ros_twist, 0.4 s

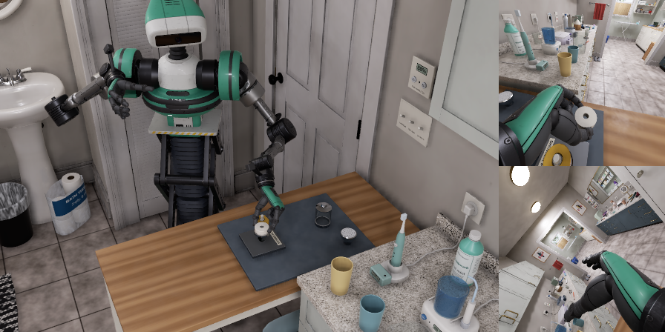R 526 -22 625, 43 90 0, 90 -43 -3, 96, tips 15 -12 123, 21 106 124, 4 106 125, -13 107 122, -28 104 102. L 555 356 162, 55 -35 -76, -54 -84 -1, 28, tips 15 -17 124, 15 -75 125, 6 -45 62, -10 -42 56, -22 -42 51. Base. Camera 1957 417 1390, -82 -6 -57, -7 100 -1

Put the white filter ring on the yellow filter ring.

right_twist: {linear: {x: 0.000, y: 0.000, z: 0.000}, angular: {x: 0.00, y: 0.00, z: 0.00}}
right_gripper: {position: 0.096}
right_thumb: {thumb_x: 0.000, thumb_y: 0.000, thumb_z: 0.000}
right_index: {index_x: 0.000, index_y: 0.000, index_z: 0.000}
right_middle: {middle_x: 0.000, middle_y: 0.000, middle_z: 0.000}
right_ring: {ring_x: 0.000, ring_y: 0.000, ring_z: 0.000}
right_little: {little_x: 0.000, little_y: 0.000, little_z: 0.000}
left_twist: {linear: {x: -0.145, y: -0.008, z: 0.022}, angular: {x: -0.01, y: 0.00, z: 0.63}}
left_gripper: {position: 0.012}
left_thumb: {thumb_x: 0.000, thumb_y: 0.000, thumb_z: 0.000}
left_index: {index_x: 0.000, index_y: 0.000, index_z: 0.000}
left_middle: {middle_x: 0.000, middle_y: 0.000, middle_z: 0.000}
left_ring: {ring_x: 0.000, ring_y: 0.000, ring_z: 0.000}
left_little: {little_x: 0.000, little_y: 0.000, little_z: 0.000}
cmd_vel: {linear: {x: 0.000, y: 0.000}, angular: {z: 0.000}}
